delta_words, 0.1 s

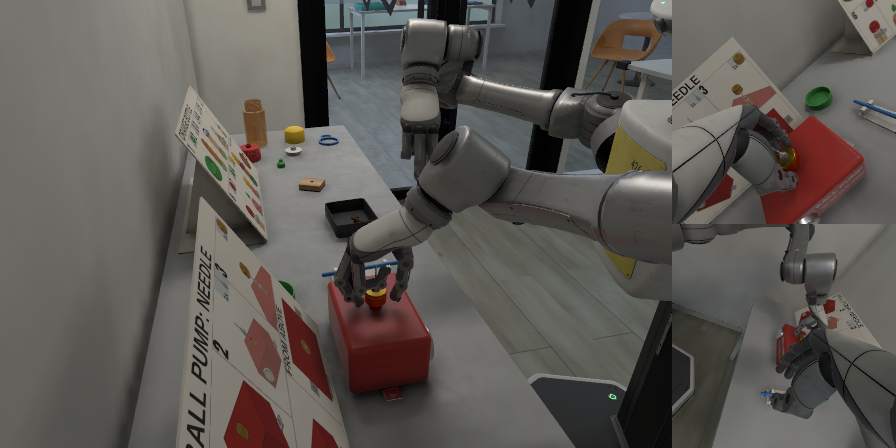R 153 342 826, 0 100 1, -17 1 -98, 30, tips 15 27 134, 26 73 135, 7 74 136, -11 44 71. L 48 433 572, 1 100 1, 100 -1 4, 38, tips 14 -23 135, 26 -78 136, 7 -77 136, -11 -44 72. Base. Camera 546, -1 48 88, 100 3 0

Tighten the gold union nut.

R right 0 tipaway 0 open 1t500500500i500500500m500500500r500500500 L away 1 ccw 27 close 1t500501500i500499500m500500500r500500500
